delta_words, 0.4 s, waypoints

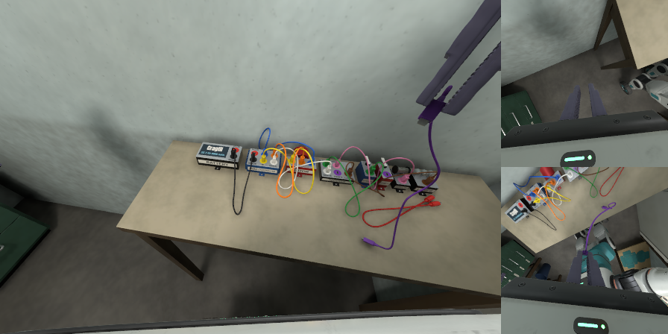R 196 96 174, -27 93 -26, 69 0 -73, 12. L -562 289 254, 7 99 16, 92 0 -39, 21. Base. Head -2 50. Camera 1337, 0 76 65, 100 0 0

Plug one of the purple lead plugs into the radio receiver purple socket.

R right 33 down 47 tipaway 8 ccw 25 tipright 6 close 12 B500500500
